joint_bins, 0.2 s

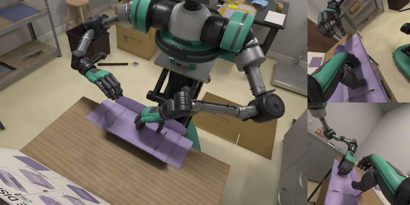R joints 17 63 -18 116 138 -46 -76, 433 -122 106, 18 70 -70, 18 67 72, 50, tips 15 15 124, 21 79 125, 4 79 125, -12 80 122, -28 82 109. L joints 59 43 -58 110 84 -70 -32, 432 41 16, 1 0 -100, -4 100 0, 51, tips 14 -14 124, 21 -81 125, 3 -79 125, -12 -80 122, -27 -82 109. Torso joints 229. Base. Camera 922 257 688, -65 -28 -71, -47 88 8

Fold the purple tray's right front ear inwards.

65 140 173 156 139 137 113 132 128 128 128 128 128 128 128 128 128 128 128 128 128 128 128 128 128 128 128 128 128 128 131 128 128 128 128 128 128 128 128 128 128 128 128 128 128 128 128 128 128 128
